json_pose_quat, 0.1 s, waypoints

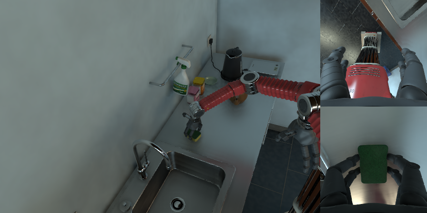R 508 -619 935, 9 -15 -99, -86 -52 0, 58, tips 18 -38 147, 18 37 147, -18 37 147, -18 -37 147. L 322 -54 1346, 0 0 -100, 0 -100 0, 126, tips 18 74 147, 18 -74 147, -18 -74 147, -18 74 147. Camera 860 346 2111, -13 -73 -67, -95 28 -12
{"right": {"position": [0.508, -0.619, 0.935], "rotation": [0.042, 0.868, -0.489, 0.075], "gripper": 0.058, "thumb": [0.018, -0.038, 0.147], "index": [0.018, 0.037, 0.147], "middle": [-0.018, 0.037, 0.147], "ring": [-0.018, -0.037, 0.147]}, "left": {"position": [0.322, -0.054, 1.346], "rotation": [0.001, 1.000, 0.001, -0.001], "gripper": 0.126, "thumb": [0.018, 0.074, 0.147], "index": [0.018, -0.074, 0.147], "middle": [-0.018, -0.074, 0.147], "ring": [-0.018, 0.074, 0.147]}}

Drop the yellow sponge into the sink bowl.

{"right": {"position": [0.509, -0.617, 0.944], "gripper": 0.039, "thumb": [0.018, -0.027, 0.145], "index": [0.018, 0.022, 0.144], "middle": [-0.018, 0.022, 0.144], "ring": [-0.018, -0.022, 0.144]}}
